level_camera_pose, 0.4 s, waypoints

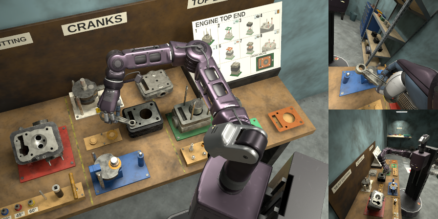R -128 962 609, 10 99 -3, -39 1 -92, 15, tips 13 26 104, 20 53 105, 5 55 104, -9 36 47, -18 35 42. Base. Camera 1210, 3 83 56, 100 -4 0
R468741402510599497461501408015t500500500i500500500m500500500r500500500l500500500 B500500500

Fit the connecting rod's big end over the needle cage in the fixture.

R473754387512599502507501400000t502519493i499489496m500493497
